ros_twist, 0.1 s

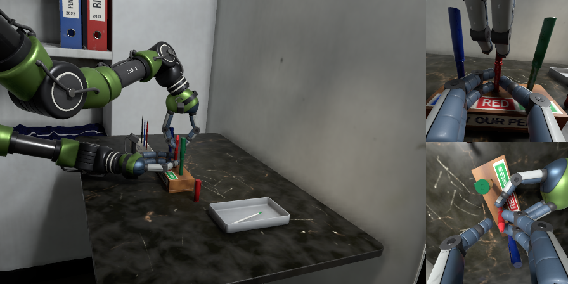R 576 202 872, 0 0 -100, -98 20 0, 12, tips 0 -15 145, 12 16 148, -12 13 147. L 560 198 814, 100 9 0, 9 -100 -1, 4, tips 0 11 145, 12 -11 146, -12 -11 146. Base. Camera 347 -709 1161, 33 90 -29, 95 -31 9

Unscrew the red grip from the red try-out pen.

right_twist: {linear: {x: -0.072, y: -0.017, z: -0.002}, angular: {x: 0.00, y: 0.00, z: 0.00}}
right_gripper: {position: 0.011}
right_thumb: {thumb_x: 0.000, thumb_y: 0.000, thumb_z: 0.000}
right_index: {index_x: 0.000, index_y: 0.000, index_z: 0.000}
right_middle: {middle_x: 0.000, middle_y: 0.000, middle_z: 0.000}
left_twist: {linear: {x: 0.000, y: 0.000, z: 0.000}, angular: {x: 0.00, y: 0.00, z: 0.00}}
left_gripper: {position: 0.000}
left_thumb: {thumb_x: 0.000, thumb_y: 0.000, thumb_z: 0.000}
left_index: {index_x: 0.000, index_y: 0.000, index_z: 0.000}
left_middle: {middle_x: 0.000, middle_y: 0.000, middle_z: 0.000}
cmd_vel: {linear: {x: 0.000, y: 0.000}, angular: {z: 0.00}}
